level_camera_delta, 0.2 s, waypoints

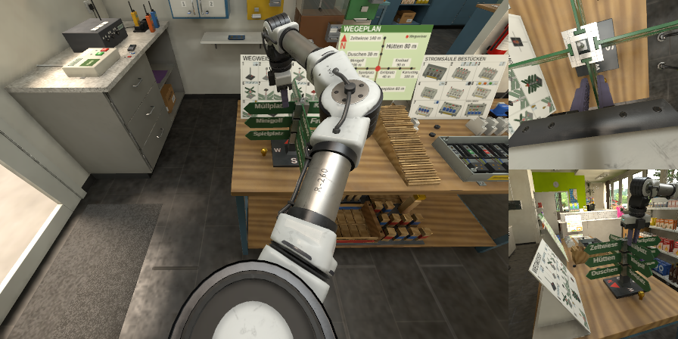R 110 389 646, 21 98 1, 0 1 -100, 15. Base. Camera 1463, 0 76 65, 100 0 0

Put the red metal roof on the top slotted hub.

R496465494500499500540 B500500500
